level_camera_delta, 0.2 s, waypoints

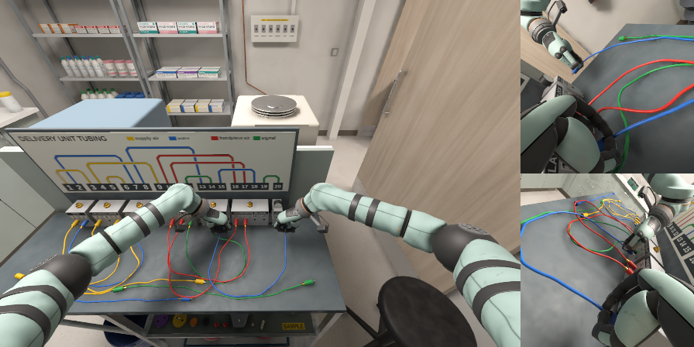R 85 579 383, 0 100 0, -99 0 13, 0, tips 15 31 90, 16 45 91, 6 37 53. L -138 597 391, 0 100 -1, -100 0 -7, 0, tips 14 -31 90, 16 -45 92, 6 -38 53. Base. Head 0 38. Camera 641, 0 64 77, 100 0 0

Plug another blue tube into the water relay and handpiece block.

R500500500500500500500t501505498i501495497m500500500 L500500500500500500501t501496498i501505497m500500501 B500500500 E500499
